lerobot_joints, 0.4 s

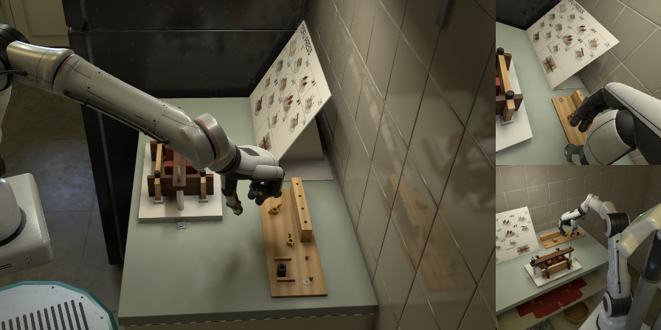R joints 42 21 87 23 69 -98, 612 -309 106, 4 3 -100, 94 33 5, 34, tips 21 39 177, 34 94 178, 9 94 177, -14 57 94, -31 56 84. Torso joints 404. Base. Camera 204 -1141 950, 34 70 -62, 91 -41 3
{"j1.pos": 42.1, "j2.pos": 21.3, "j3.pos": 86.7, "j4.pos": 22.9, "j5.pos": 68.7, "j6.pos": -98.2, "grip.pos": 25, "thumb_x.pos": 21.3, "thumb_y.pos": 38.9, "thumb_z.pos": 176.7, "index_x.pos": 33.6, "index_y.pos": 93.5, "index_z.pos": 177.9, "middle_x.pos": 9.4, "middle_y.pos": 93.9, "middle_z.pos": 177.4, "ring_x.pos": -13.8, "ring_y.pos": 57.2, "ring_z.pos": 94.0, "little_x.pos": -30.6, "little_y.pos": 55.8, "little_z.pos": 84.1, "t1.pos": 404.2, "forward.pos": 0.0, "left.pos": 0.0, "turn_left.pos": 0.0}

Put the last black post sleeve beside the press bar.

{"j1.pos": 47.4, "j2.pos": 32.7, "j3.pos": 73.5, "j4.pos": 21.7, "j5.pos": 69.4, "j6.pos": -96.9, "grip.pos": 25, "thumb_x.pos": 21.6, "thumb_y.pos": 39.1, "thumb_z.pos": 176.0, "index_x.pos": 33.6, "index_y.pos": 93.6, "index_z.pos": 177.9, "middle_x.pos": 9.4, "middle_y.pos": 94.0, "middle_z.pos": 177.3, "ring_x.pos": -13.8, "ring_y.pos": 57.2, "ring_z.pos": 94.0, "little_x.pos": -29.7, "little_y.pos": 55.9, "little_z.pos": 83.6, "t1.pos": 404.2, "forward.pos": 0.0, "left.pos": 0.0, "turn_left.pos": 0.0}
